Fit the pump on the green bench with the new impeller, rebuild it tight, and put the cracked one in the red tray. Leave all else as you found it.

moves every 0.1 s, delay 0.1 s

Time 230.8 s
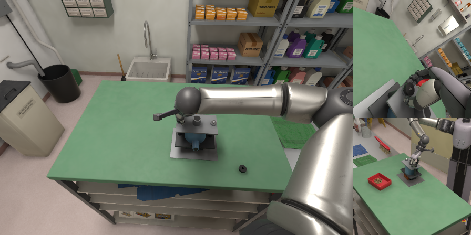C548 R502618350500600500491500600029t505519604i521559605m506561605r491536548e574558301 E478548

Rt506495501m500503500r501499504
Rt505498501r501499505
Rt504499500r500499504
R499495499r500499503
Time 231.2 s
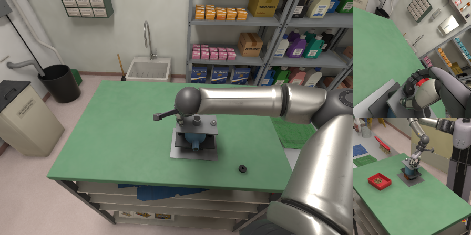C548 R502618350500600500491500600039t511514605i520565605m506565605r492534553e575559302 E478548

R499486499r500500502
R499473499500498500500
R499460499500494500500
R504453497500492500500
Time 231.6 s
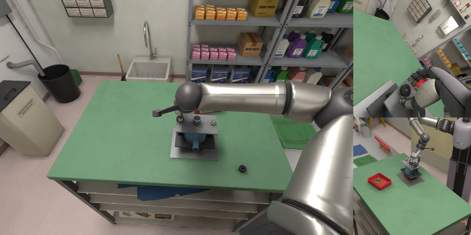C548 R502610350500600500489500599039t512514604i520565605m506565605r492534555e575557300 E478548

R512455492500490500500
R526467485500490500500
R541482478500489500500
R552498472500488500500
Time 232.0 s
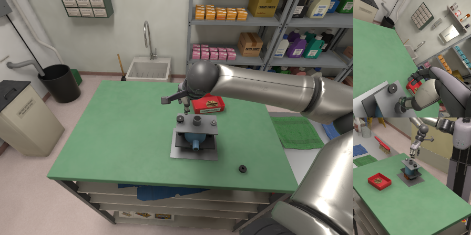C548 R509598346500600500477500597039t512514604i520565605m506565605r492534555e585559293 E478548

R556511470500488500500
R556520469500487500500
R554526470500487499500
R552530472500487499500e518566438
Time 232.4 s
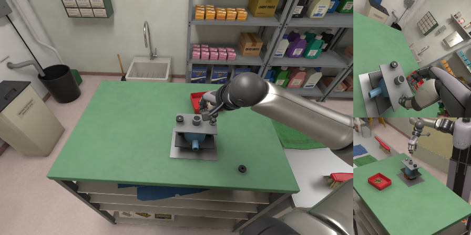C548 R528603336499600501463499593039t512514604i520565605m506565605r492534555e598580275 E478548

R550534473499488499500
R549539474499488499500
R547542475499487499500
R544546477500487499500
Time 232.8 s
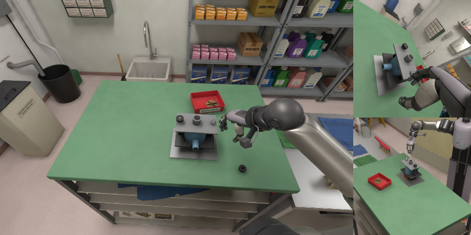C548 R545616328500600500450500586039t512514604i520565605m506565605r492534555e600599253 E478548

R540549479500487500500
R534553482500488500500e486521454
R527556485500488499500e491508464
R518552490500489499500e498494477
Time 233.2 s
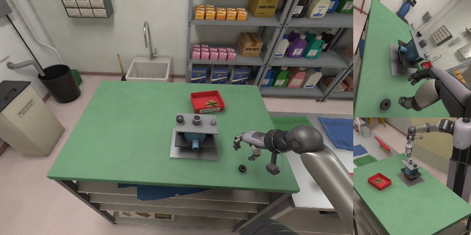C548 R558633321499600500438499578039t512514604i520565605m506565605r492534555e596607236 E478548

R511543494500491499500e505483488
R505528497e506484496
R501515499
R499505500500499500500
